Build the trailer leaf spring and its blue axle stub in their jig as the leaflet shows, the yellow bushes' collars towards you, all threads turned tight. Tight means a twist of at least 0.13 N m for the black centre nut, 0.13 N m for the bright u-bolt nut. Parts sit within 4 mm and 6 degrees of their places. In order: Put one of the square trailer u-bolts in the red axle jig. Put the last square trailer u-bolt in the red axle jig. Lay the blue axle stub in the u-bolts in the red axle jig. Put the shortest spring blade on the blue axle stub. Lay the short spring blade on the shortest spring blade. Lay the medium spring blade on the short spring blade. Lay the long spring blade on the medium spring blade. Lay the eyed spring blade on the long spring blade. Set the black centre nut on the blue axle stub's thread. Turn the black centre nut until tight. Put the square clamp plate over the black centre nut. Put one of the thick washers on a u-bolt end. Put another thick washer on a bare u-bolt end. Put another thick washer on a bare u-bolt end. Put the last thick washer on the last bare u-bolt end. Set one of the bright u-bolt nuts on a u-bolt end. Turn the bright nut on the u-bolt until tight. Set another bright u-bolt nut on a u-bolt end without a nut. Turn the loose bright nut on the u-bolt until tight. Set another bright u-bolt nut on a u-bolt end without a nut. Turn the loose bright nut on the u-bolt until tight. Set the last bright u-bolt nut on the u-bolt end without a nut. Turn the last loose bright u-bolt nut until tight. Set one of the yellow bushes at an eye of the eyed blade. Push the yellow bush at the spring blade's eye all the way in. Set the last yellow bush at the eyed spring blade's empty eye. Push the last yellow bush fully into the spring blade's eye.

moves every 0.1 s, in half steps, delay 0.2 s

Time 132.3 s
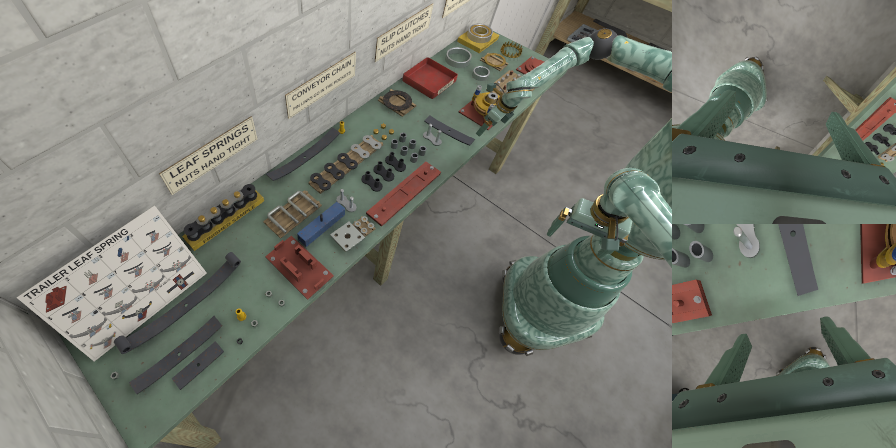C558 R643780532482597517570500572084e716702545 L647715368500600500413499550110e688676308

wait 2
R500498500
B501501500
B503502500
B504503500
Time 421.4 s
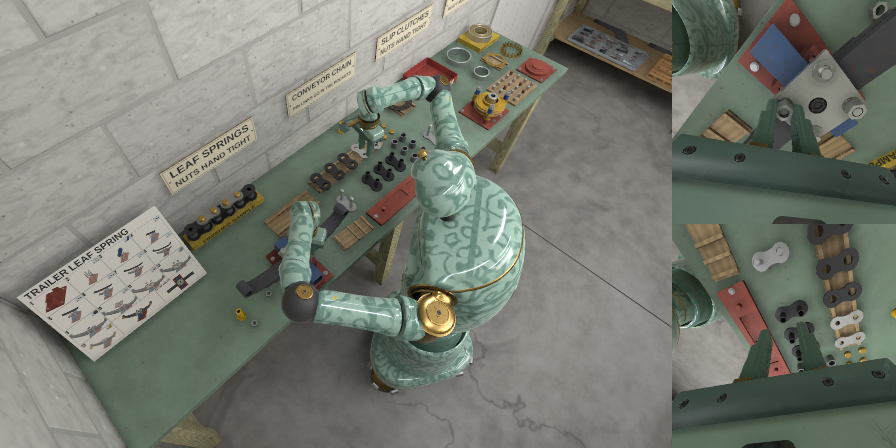C558 R526761482499600498441501581031e585726520 L481791401500600501410500543018e482719329

L500500500500622500500
L500500500500622500500
L500500500500620500500
L500500498500620502500
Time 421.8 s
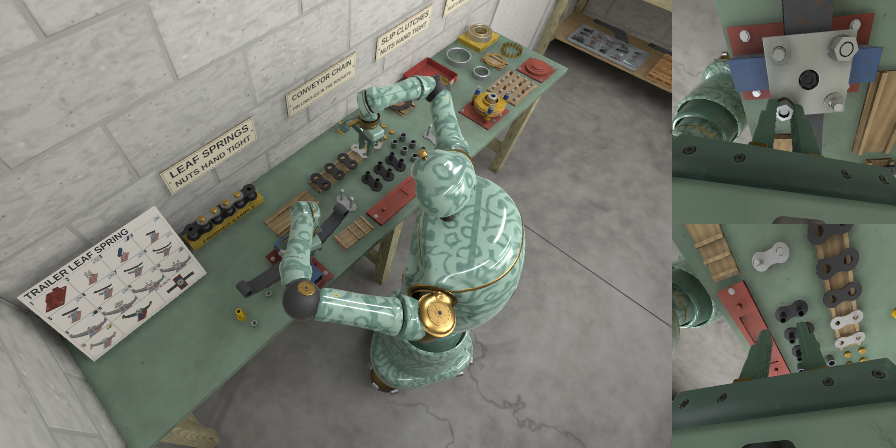C558 R526761482499600498441501581031e585726520 L481791401500600500476500597018e483717330

L500500498502614502500
L500500500500574500500
L500500500500520500511
L500498500500456500500
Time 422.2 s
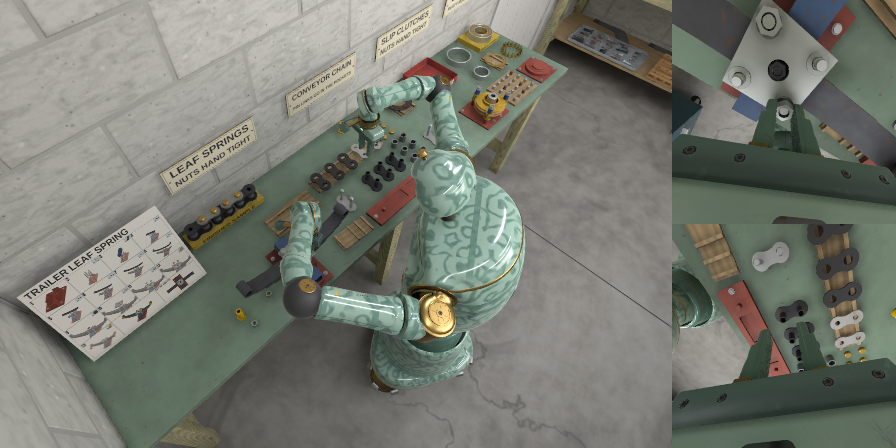C558 R526761482499600498441501581031e585726520 L481791401500600501554499584018e483715330

L502498500500408500500
L502498500500384500500
L500500500500378500500
L500500498500378500500
